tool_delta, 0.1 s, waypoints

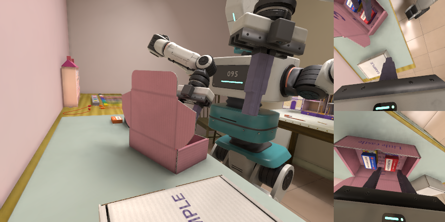R 38 185 518, -38 85 -37, 69 -1 -72, 59. L 171 59 335, -13 98 -13, 98 15 11, 0. Base. Camera 1072, 1 21 98, 100 -6 0

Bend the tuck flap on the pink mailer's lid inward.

R469439451506516541500 L576449447502496567501 B500500500
